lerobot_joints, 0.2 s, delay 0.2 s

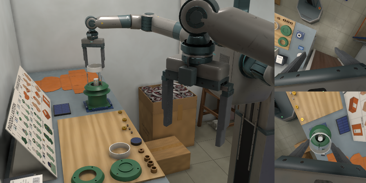R joints 106 72 -105 71 -86 92 -65, 564 -683 268, 0 0 -100, 89 -46 0, 94. L joints 126 72 -100 106 -72 110 -111, 478 477 438, 0 0 -100, -54 84 0, 128. Torso joints 764. Base. Camera 748 1001 770, -24 -90 -38, -96 26 -2
{"right_j1.pos": 106.4, "right_j2.pos": 72.3, "right_j3.pos": -105.4, "right_j4.pos": 71.0, "right_j5.pos": -85.6, "right_j6.pos": 91.7, "right_j7.pos": -64.8, "right_grip.pos": 73, "left_j1.pos": 126.2, "left_j2.pos": 72.2, "left_j3.pos": -99.6, "left_j4.pos": 106.3, "left_j5.pos": -72.1, "left_j6.pos": 110.3, "left_j7.pos": -110.6, "left_grip.pos": 100, "t1.pos": 764.1, "forward.pos": 0.0, "left.pos": 0.0, "turn_left.pos": 0.0}

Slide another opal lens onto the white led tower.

{"right_j1.pos": 105.4, "right_j2.pos": 72.4, "right_j3.pos": -105.6, "right_j4.pos": 70.9, "right_j5.pos": -85.5, "right_j6.pos": 90.8, "right_j7.pos": -65.0, "right_grip.pos": 66, "left_j1.pos": 126.2, "left_j2.pos": 72.2, "left_j3.pos": -99.6, "left_j4.pos": 106.3, "left_j5.pos": -72.1, "left_j6.pos": 110.3, "left_j7.pos": -110.6, "left_grip.pos": 100, "t1.pos": 764.0, "forward.pos": 0.0, "left.pos": 0.1, "turn_left.pos": 0.0}
